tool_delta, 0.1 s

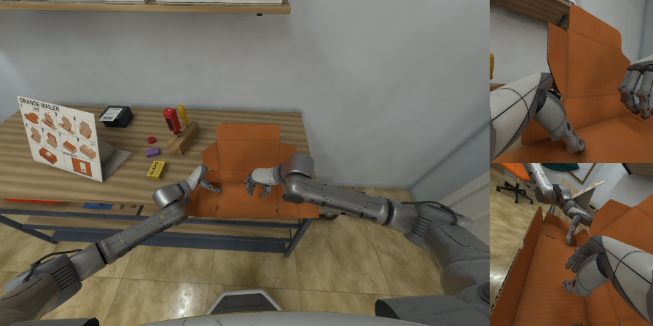R 47 639 386, -6 100 4, -92 -7 40, 25, tips 15 30 134, 25 70 136, 7 72 136, -11 73 131. L -95 653 471, 81 55 22, -14 53 -83, 100, tips 9 7 132, 25 -106 137, 7 -113 135, -11 -113 131. Base. Head -3 50. Camera 1504, 0 77 64, 100 0 0

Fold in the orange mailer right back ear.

R492481477486500502491t501504500i499493500m500494500r500495500 L495505508502499503504t499505499i500499500 E499500
